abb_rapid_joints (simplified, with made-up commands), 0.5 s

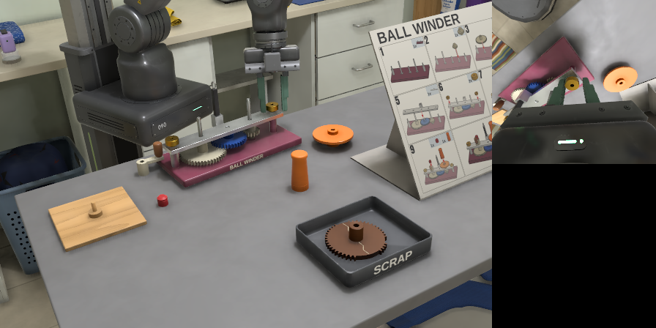R joints -8 32 104 -16 40 69, 508 -41 79, 12 -16 -98, 76 65 -1, 33. Torso joints 487. Camera 1176 -895 543, -58 65 -48, 77 63 -7
MoveAbsJ [-7.8,32.1,103.5,-16.0,39.6,68.9], v10, fine, tool0;
g_MoveTo 33.3;
Set_torso [486.9];

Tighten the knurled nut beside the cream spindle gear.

MoveAbsJ [-2.9,30.5,102.8,1.9,35.0,-6.4], v150, fine, tool0;
g_MoveTo 33.1;
